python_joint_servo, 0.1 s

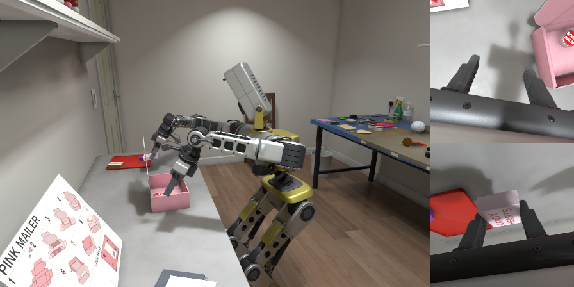R joints 92 63 -75 110 -110 89 -122, 505 -313 899, 49 -12 -86, 23 97 0, 47. L joints 124 54 -108 94 107 -68 7, 535 235 960, 42 -26 -87, -53 -85 0, 66. Torso joints 241. Base. Camera 728 1129 1390, -36 -89 -29, -93 38 -2
right.servo_j([1.599, 1.105, -1.315, 1.919, -1.918, 1.557, -2.134])
right.gripper.move(0.047)
left.servo_j([2.157, 0.940, -1.891, 1.639, 1.859, -1.192, 0.119])
left.gripper.move(0.066)
torso.move(0.241)
base.move(0.000, 0.000, 0.000)

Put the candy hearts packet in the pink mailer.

right.servo_j([1.625, 0.976, -1.303, 1.970, -1.882, 1.662, -1.991])
right.gripper.move(0.045)
